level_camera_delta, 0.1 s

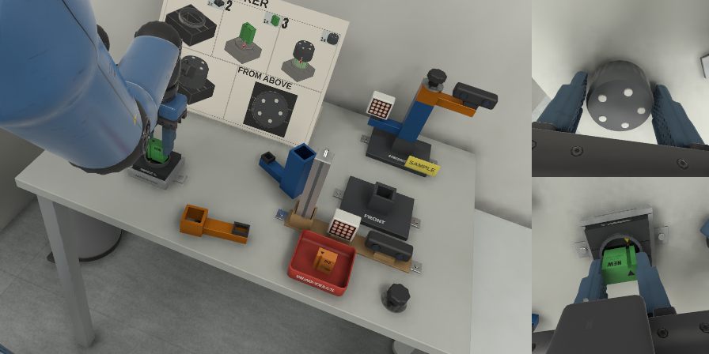R -106 655 693, 0 100 0, -94 0 33, 34. L -242 712 757, 0 100 0, 56 0 -83, 68. Base. Camera 1529, 12 71 69, 99 -17 0

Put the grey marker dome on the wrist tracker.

R500504500500500500466 B500500500
